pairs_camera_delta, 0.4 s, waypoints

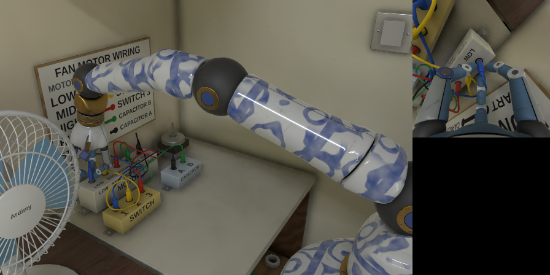R -292 81 926, -18 81 56, -90 -36 23, 20, tips 0 -19 147, 16 10 147, -14 8 147. Base. Camera 586, 0 -89 -45

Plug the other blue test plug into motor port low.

position x=+1 y=+0 z=+1 rotation rx=-0.6 ry=+0.3 rz=-0.4 grip=+3 thumb thumb_x=+0 thumb_y=+2 thumb_z=+0 index index_x=-2 index_y=-1 index_z=+0 middle middle_x=-4 middle_y=+2 middle_z=+1 | base forward=+0 left=+0 turn_left=+0.0
